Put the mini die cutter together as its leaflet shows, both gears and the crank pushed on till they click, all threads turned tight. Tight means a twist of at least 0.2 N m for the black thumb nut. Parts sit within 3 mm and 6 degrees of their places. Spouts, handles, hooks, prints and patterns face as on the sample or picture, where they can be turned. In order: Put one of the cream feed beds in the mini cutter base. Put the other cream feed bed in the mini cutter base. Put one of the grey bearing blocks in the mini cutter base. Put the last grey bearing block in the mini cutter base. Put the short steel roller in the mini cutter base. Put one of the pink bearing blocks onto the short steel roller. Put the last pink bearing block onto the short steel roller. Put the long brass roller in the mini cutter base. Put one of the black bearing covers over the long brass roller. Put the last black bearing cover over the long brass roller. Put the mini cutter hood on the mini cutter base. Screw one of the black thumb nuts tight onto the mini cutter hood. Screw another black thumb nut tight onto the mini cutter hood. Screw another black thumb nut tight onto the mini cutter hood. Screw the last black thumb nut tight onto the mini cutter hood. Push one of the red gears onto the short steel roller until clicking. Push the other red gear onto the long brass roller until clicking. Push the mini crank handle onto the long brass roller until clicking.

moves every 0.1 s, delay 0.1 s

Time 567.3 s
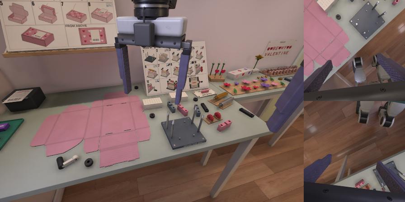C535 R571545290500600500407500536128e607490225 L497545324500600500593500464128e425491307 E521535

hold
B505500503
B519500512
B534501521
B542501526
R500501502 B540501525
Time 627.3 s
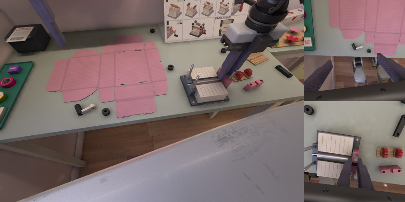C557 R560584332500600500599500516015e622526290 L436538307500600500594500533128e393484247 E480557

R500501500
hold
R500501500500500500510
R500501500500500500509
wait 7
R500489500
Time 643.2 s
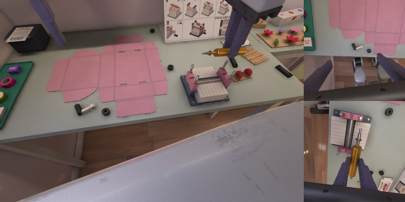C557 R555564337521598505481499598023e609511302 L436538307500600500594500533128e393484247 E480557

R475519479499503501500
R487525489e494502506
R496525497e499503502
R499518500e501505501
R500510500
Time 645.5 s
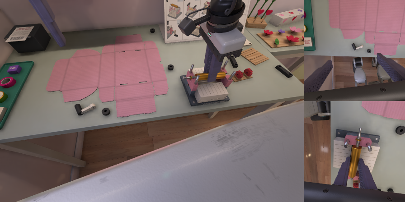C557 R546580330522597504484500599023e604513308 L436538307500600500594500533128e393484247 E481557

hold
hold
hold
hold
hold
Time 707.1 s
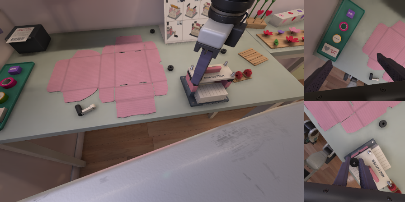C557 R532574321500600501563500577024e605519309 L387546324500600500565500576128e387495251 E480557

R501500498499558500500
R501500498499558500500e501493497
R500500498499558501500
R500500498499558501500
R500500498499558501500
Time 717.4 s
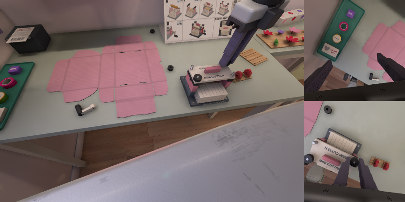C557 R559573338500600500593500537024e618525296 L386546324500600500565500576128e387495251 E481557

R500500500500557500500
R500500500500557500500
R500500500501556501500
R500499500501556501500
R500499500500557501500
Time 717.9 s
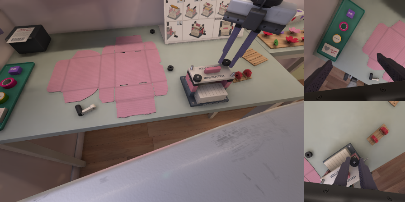C557 R559573338500600500577500436024e618524295 L387546324500600500565500576128e387495251 E480557

R500499500500557501500e500498499
R500499500500556500500
R500499500500552500500
R500499500501533500500
hold
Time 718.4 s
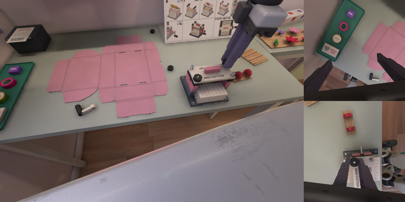C557 R559573338500600500483500401024e618524295 L386546324500600500565500576128e387495251 E481557

hold
R500499500500500500500
hold
hold
R500499500500500500510
R500499500500500500508
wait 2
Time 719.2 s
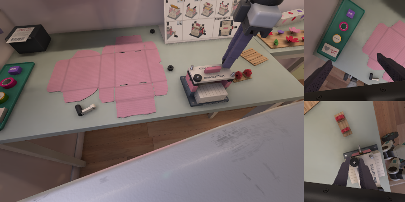C557 R559573338500600500473500404025e618524295 L386546324500600500565500576128e387495251 E480557

hold
hold
R500500500500496500500
R500500500500475500500
R500501500500453500500e500497499
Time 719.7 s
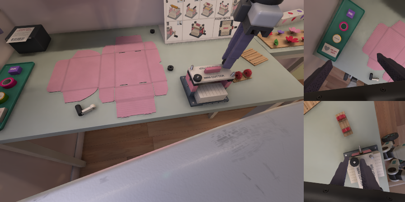C557 R559573338500600500480500402032e618524295 L386546324500600500565500576128e387495251 E480557

R500501500500444500500
R500499500501441500500
R500500499501441499500
R500500499500441499500
R500500500500441500500
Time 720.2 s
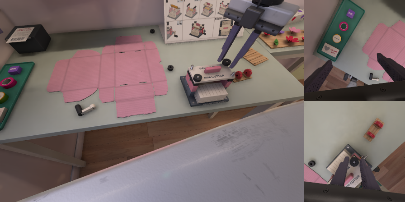C557 R559573338500600501577500436032e618524295 L386546324500600500565500576128e387495251 E480557

R500500501500441500500
R500500500500441500500e500500500
R500500500500441500500
R500500500500441500500
R500501500500441499500
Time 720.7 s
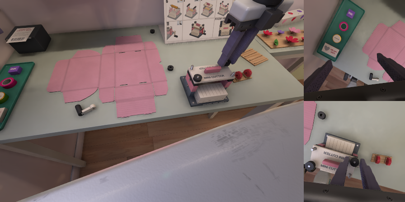C557 R559573338500600500591500542032e618525295 L387546324500600500565500576128e387495251 E481557

R500500500500441500500e500497499
R500500500500441500500
R500499500500441500500
R500500500500441500500
R500500500500441500500
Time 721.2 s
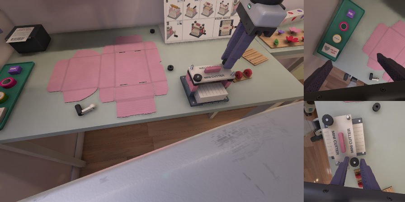C557 R559573338500600500502500600032e618524295 L386546324500600500565500576128e387495251 E480557

R501500500500441499500
R500500500500441499500
R500500500500441500500e500497499
R500500500500441500500
R500500500500445500468
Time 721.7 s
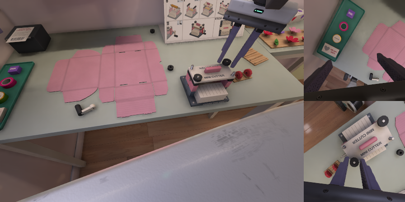C557 R559573338500600501411500545032e618525296 L386546324500600500565500576128e387494251 E481557

R500501500500466500500
R500500500500488500500
hold
R500500500
hold
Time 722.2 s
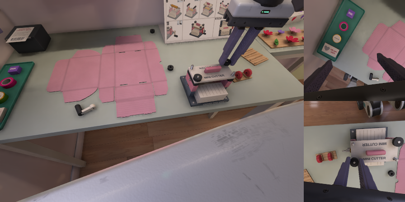C557 R559573338500600500400500505023e618525295 L386546324500600500565500576128e387494251 E480557

R500500500500504500500
R500500500500525500500
R500500500500548500500
R500500500500557500500
R500500500500558500500
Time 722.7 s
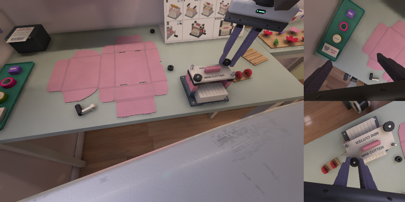C557 R559573338500600500414500551023e618525296 L386546324500600500565500576128e387494251 E481557

R500500500500559500500e501498499
R500500500500560501500
R500500500500559501500
R500500500500559500500
R500500500500559500500e501496498
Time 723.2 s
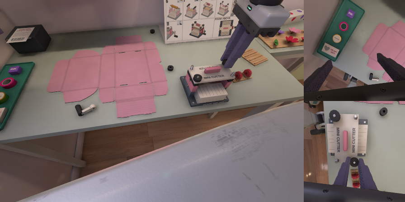C557 R559573338500600500508500600023e618525296 L386546324500600500565500576128e387495251 E481557

R500500500500559500500
R500500500500559500500
R500500500500559500500
R500500499501559500500
R500500499501559500500
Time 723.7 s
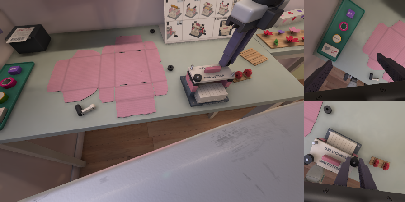C557 R559573338500600500593500536023e618524296 L386546324500600500565500576128e387495251 E480557

R500500499500559501500
R500500499500559501500
R500500499500559501500e499495499
R500500499500559501500
R499500500500559501500
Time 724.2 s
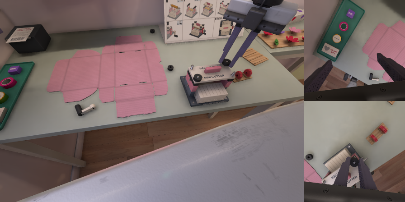C557 R559573338500600501573500432023e618524295 L386546324500600500565500576128e387494251 E480557

R499500500500559501500
R499500500500560501500
R499500500500555501500
R499500500500534501500
R499500500500512501500
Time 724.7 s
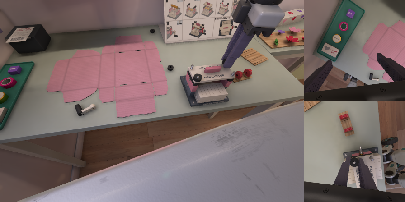C557 R559573338501600500477500403023e618524295 L386546324500600500565500576128e387495251 E481557

hold
hold
R499500500501500501510
R499500500501500501509
hold
hold
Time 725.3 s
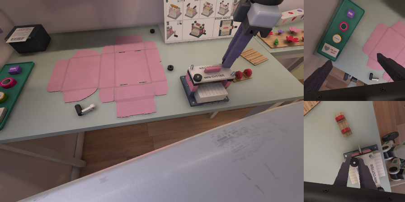C557 R559573338500600500472501404023e618524295 L386546324500600500565500576128e387494251 E481557

hold
R501500500
R501500500500486500500
R500500500500463499500
R500500500500447499500e500498500
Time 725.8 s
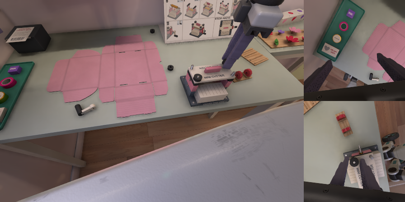C557 R559573338500600501481501402032e619524295 L386546324500600500565500576128e387495251 E480557

R500500500500441500500
R500500500500441500500
R500500500500441499500
R500500500500441499500
R500500500500441500500e500498499
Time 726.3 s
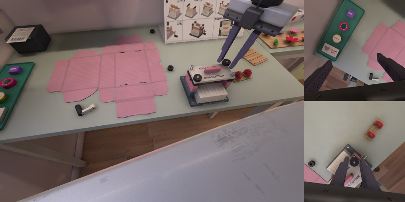C557 R559573338500600501577500436032e618524295 L386546324500600500565500576128e387495251 E480557

R500500500500441500500
R500499501500441500500
R500500500500441500500
R500500500500441500500
R500501500500441500500
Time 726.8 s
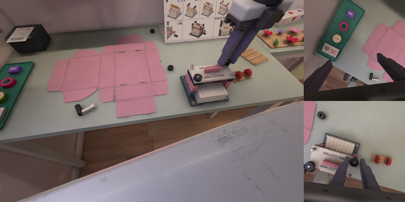C557 R559573338500600501591500542032e618524295 L386545324500600500565500576128e387494251 E480557

R500501500500441499500e500498500
R500500500500441499500
R500499500500441500500
R501500500500441500500
R501500500500441500500
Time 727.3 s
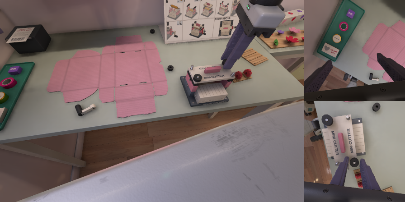C557 R559573338500600500502500600032e618525296 L387546324500600500565500576128e387495251 E481557

R500500500500441500500
R500500500500441500500e500497499
R500500500500441499500
R500500500500441499500
R500501500500454500468
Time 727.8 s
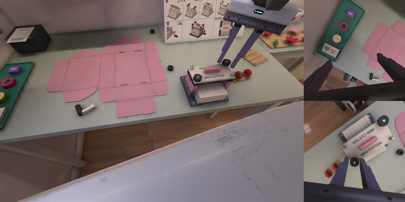C557 R559573338500600501411500545032e619525295 L386546324500600500565500576128e387495251 E480557

R500500500500478500500
hold
hold
hold
hold
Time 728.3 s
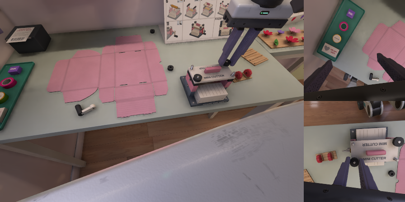C557 R559573338500600501400500505024e618525295 L386546324500600500565500576128e387495251 E481557

R500500500500514500500
R500500500500537500500
R500500500500553500500
R500500500500558500500
R500500500500559501500e500498499
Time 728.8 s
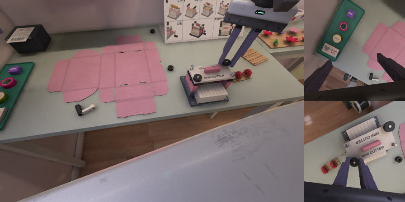C557 R559573338500600501414500550024e618525296 L386546324500600500565500576128e387495251 E481557

R500500500500559501500
R500500500500559501500
R500500500500560501500
R500500500500560501500
R500500500501559500500e501497498
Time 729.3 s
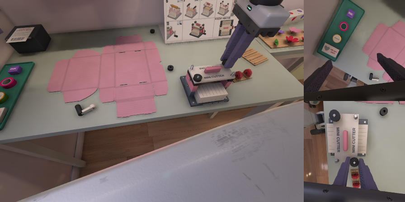C557 R559573338500600500508500600024e618525296 L386546324500600500565500576128e387495251 E480557

R500500500500559500500
R500500500500559500500
R500500500500559500500
R500500500500559500500
R500500500501559500500e501496498
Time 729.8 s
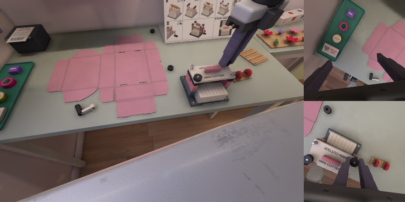C557 R559573338500600500593500536024e618524295 L386546324500600500565500576128e387494251 E480557

R500500500501559500500
R500500500500559500500
R500500500500559501500
R500500500500559501500
R500500500500559501500
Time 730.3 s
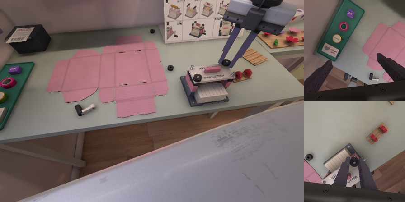C557 R559574338500600500573500432024e618524295 L386546324500600500565500576128e387495251 E480557

R500500500500559501500
R499500500500559501500e501497498
R500500500501546501500
R500500500501522500500
R500500500500506500500
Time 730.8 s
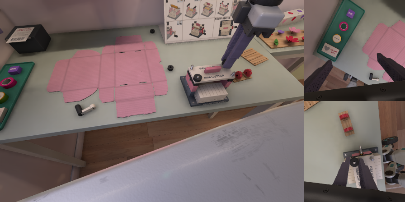C557 R559574338500600500478500403024e619523295 L386546324500600500565500576128e387495251 E480557

hold
hold
R500500500500499500510
R500500500500499500508
hold
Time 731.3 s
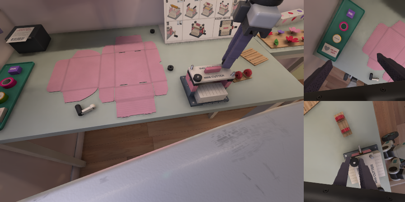C557 R559574338500600500473500404024e618523295 L386546324500600500565500576128e387495251 E480557

hold
hold
hold
hold
hold
R500500500500487500500
